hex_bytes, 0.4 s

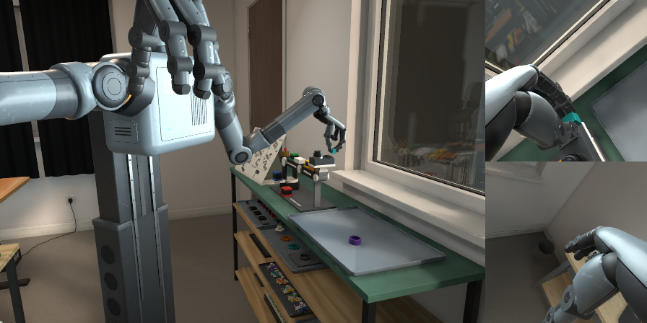R -75 -6 357, 1 100 0, 77 0 -64, 96, tips 17 -13 122, 29 106 123, 6 107 125, -18 107 121. L 353 240 1328, -9 100 -2, -97 -10 -22, 10, tips 17 -33 123, 25 -60 125, 6 -59 124, -14 -43 56. Base. Camera 515, 0 21 98, 100 2 0

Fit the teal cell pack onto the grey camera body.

8008008008008008000008008008008008008008008008008008008006CE8318437F7803783FFF800800800800800800800800800800800800800800800
